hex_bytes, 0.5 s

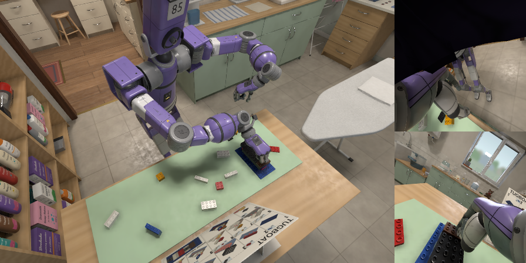R 281 793 449, 24 94 -23, 51 -33 -80, 0, tips 21 44 80, 17 49 125, 6 43 74, -10 40 66. L 219 729 787, 0 100 0, 99 0 -12, 29, tips 16 -16 124, 15 -77 126, 7 -43 74, -10 -40 66. Base. Camera 1729, -3 79 62, 100 3 0

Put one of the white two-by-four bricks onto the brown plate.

8168776A7800800800FFF8008008008007F0804800800800800800800800800800800800800B1D800800800800800800800800800800800800800800800
